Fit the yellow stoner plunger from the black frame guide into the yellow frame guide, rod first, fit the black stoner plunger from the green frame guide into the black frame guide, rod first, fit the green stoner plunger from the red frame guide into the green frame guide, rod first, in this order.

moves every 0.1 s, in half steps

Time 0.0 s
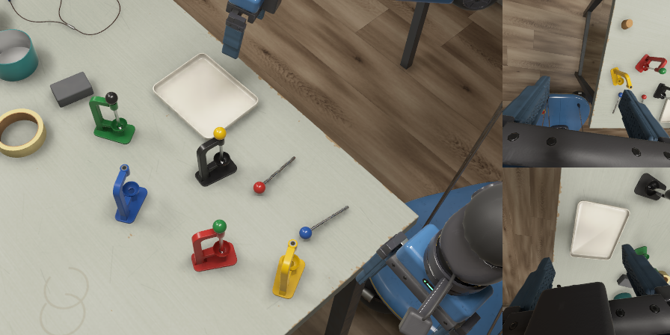C558 R497723457482598502458494409094e585683449 L543695323474596502437481575094e626670352

hold
R500500492499508501500
R498500479494522503500
R495500468487544507500
R492500459480566512500
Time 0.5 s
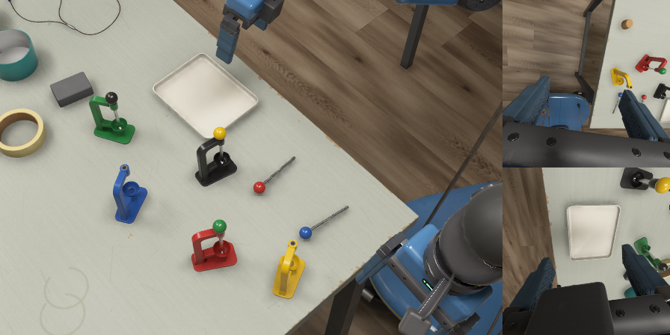C558 R496723452479598500438486423094e586683448 L542696323474596501437481575094e626670352

R491500455476578510500
R491500455473580510460
R492502456470580510460
R492502456469580509466
R491502455468578507500
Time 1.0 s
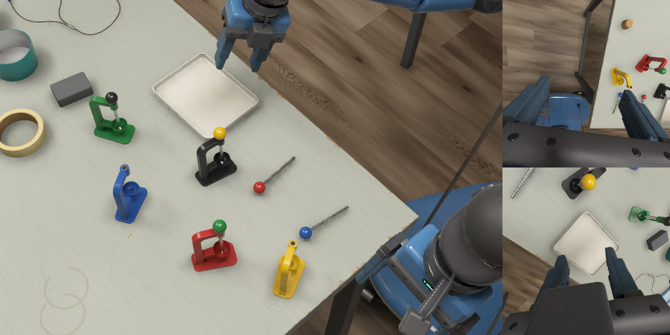C558 R493723440468595495406467492046e590684448 L543696323474596501437481575094e626670352

R492502456465578507500
R492504456463578506500
R492504456460576506500
R492504456459576505500
R492506456458576503500
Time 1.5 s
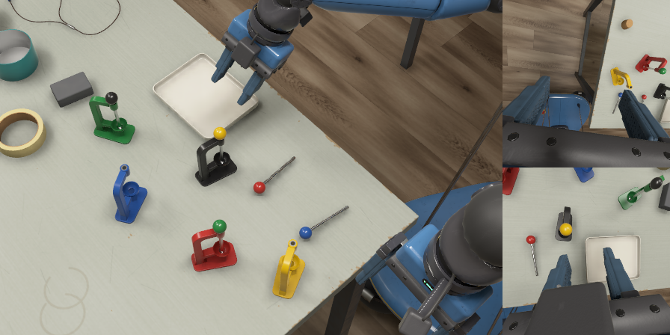C558 R491725427457589489430474567046e594684448 L543696323474596501437481575094e626670352

R490508456456574502500
R490512456456572502500
R491514463465556502500
R494518475477532500500
R496514484489514500500
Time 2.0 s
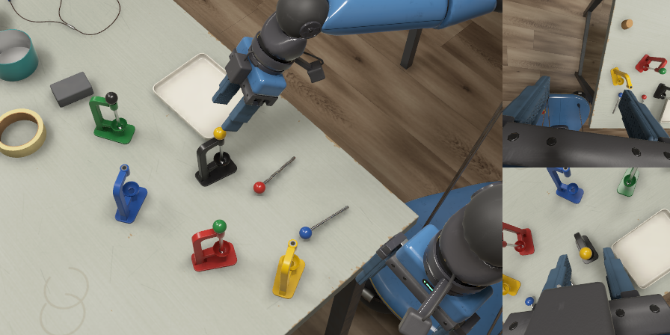C558 R489729418450585486472499596046e595684448 L543696323474596502437481575094e626670352

hold
R500500500
hold
R500500500500500500488
R500504500
R499512499
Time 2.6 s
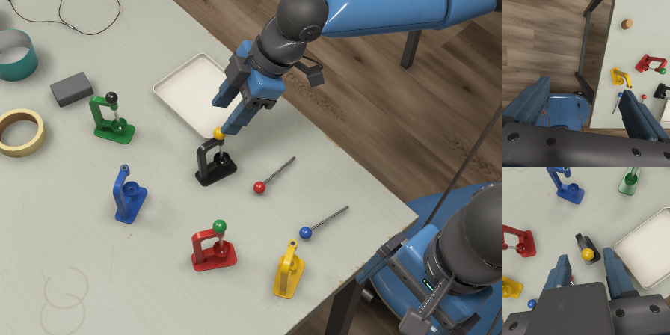C558 R489730417449585485473500596046e595684448 L543696323474596502437481575094e626670352

R497524500
R496534499
R494538497
R494536497
R496528499
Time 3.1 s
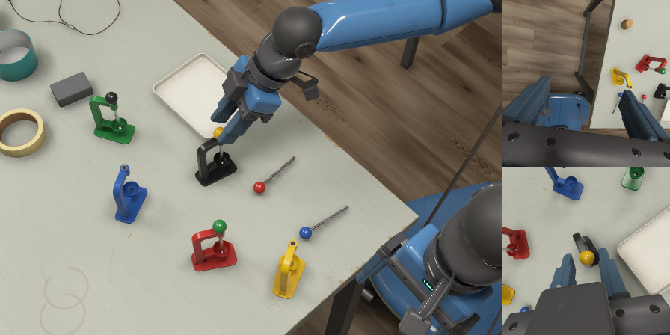C558 R487739417449585485472500596034e594684448 L543696323474596502437481575094e626670352

R497520500
R499512501
R500504500
hold
R500498500500500500466
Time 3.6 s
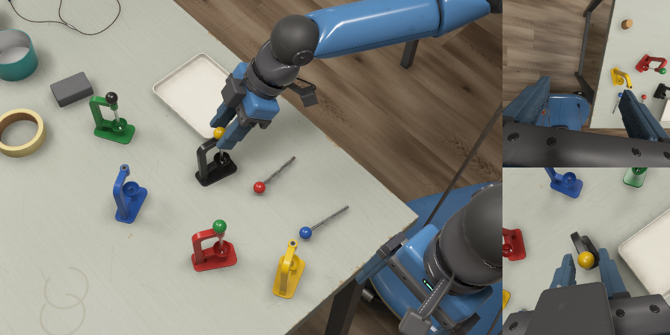C558 R487742417449585485472500596034e593684447 L543696323474596502437481575094e626670352

hold
hold
hold
hold
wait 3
R500492500
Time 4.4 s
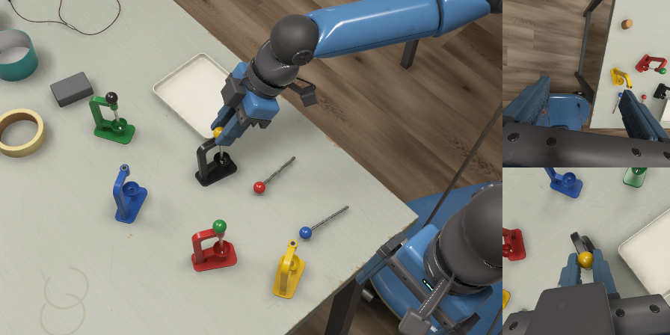C558 R487741417449585485472500596020e593684447 L543696323474596502437481575094e626670352

R500480500
R501462501
R501446501
R500436500
R500432500
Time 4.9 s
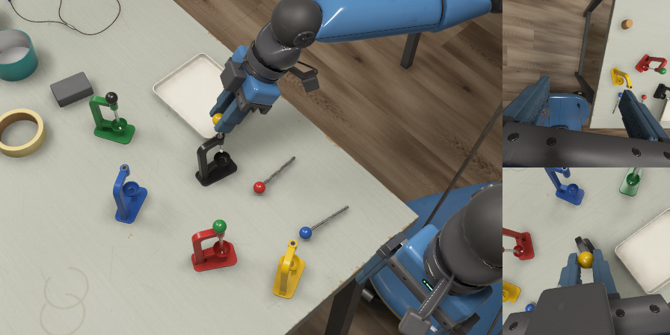C558 R487730417449585485473500596020e593684448 L543696323474596502437481575094e626670352

R500430500
R501432496500498500500
R507440484500496500500
R517454469500492500500
R532472444501484499500
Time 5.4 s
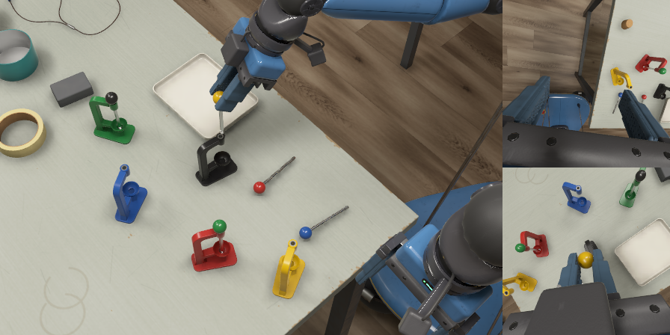C558 R489713413450585484469500595020e592684447 L542696323474596501437481575094e626670352

R544486423500476497500
R550496415500472497500
R553498412500472500500
R554500410500472500500
R553500412499472499500
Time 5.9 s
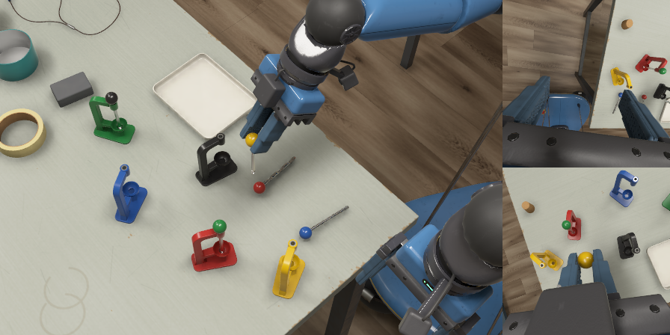C558 R502712391456586473447499585020e593684447 L543696323474596501437481575094e626670352

R551500410499472499500
R550504412497474500500
R546514422497476500500
R537524439499480501500
R522526463499488501500
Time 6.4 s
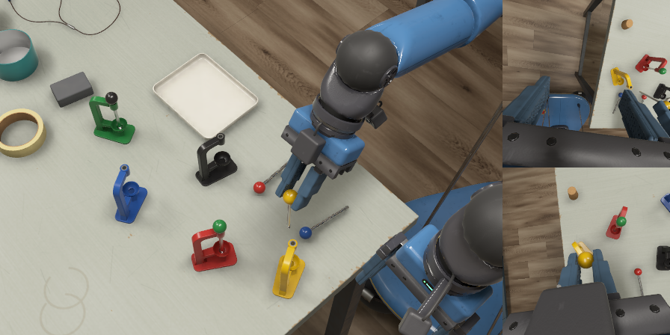C558 R515714369463585464430499571020e592684445 L542696323474596502437481575094e626670352

R510524484
R503514497
hold
hold
hold
R500500500
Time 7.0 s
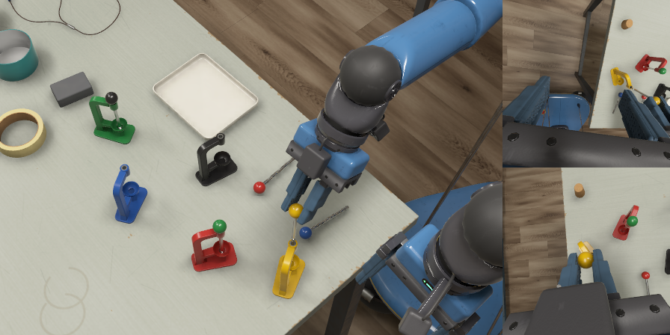C558 R516718367463585462428500570020e592684445 L542696323474596502437481575094e626670352

R500504500
R500508500
R500510500
R500510500
R501510501
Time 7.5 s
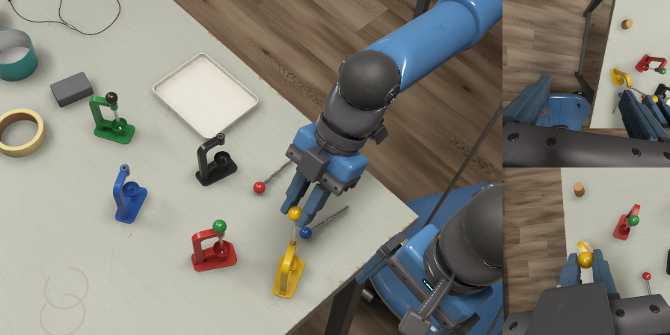C558 R516720367463585462428500570020e592684446 L542696323474596502437481575094e626670352

R501508501
R500504500
hold
hold
hold
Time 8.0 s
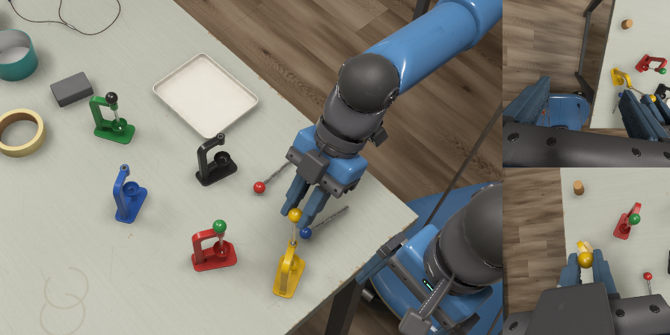C558 R516721367463585462428500570020e592684446 L543696323474596502437481575094e626670352

R500510500
R500522500
R501542501
R500558500
R501564499
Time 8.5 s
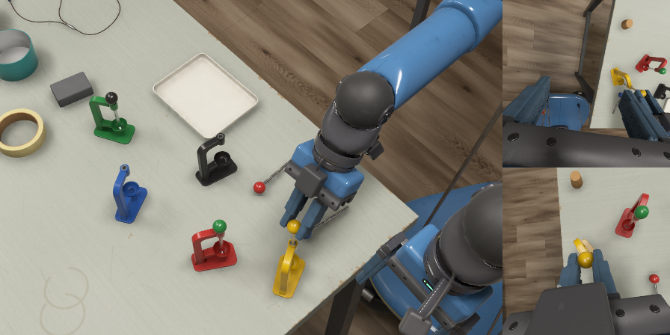C558 R516732367463585462428500570020e593684446 L543696323474596501437481575094e626670352

R501560499
R501546501
R501530501
R501516501
R500508500500500500526
